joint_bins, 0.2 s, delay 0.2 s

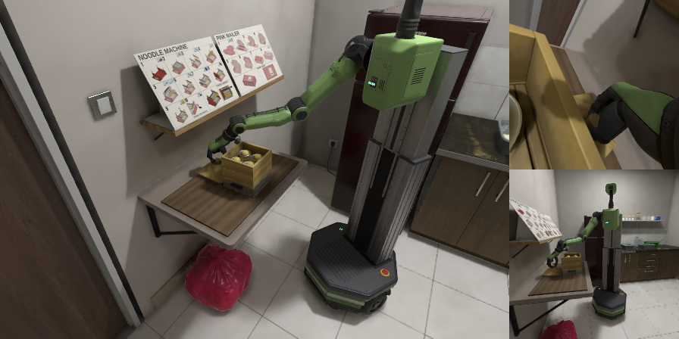R joints 35 19 51 -53 16, 646 -388 80, -4 -9 -99, 91 -40 0, 19, tips 15 29 124, 24 62 125, 7 63 125, -10 42 56. Torso joints 822. Base. Camera 995 727 828, -36 -74 -57, -90 45 -1

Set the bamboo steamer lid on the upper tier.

124 131 137 121 128 11 128 129 128 128 127 128 127 126 128 128 128 128 128 128 128 128
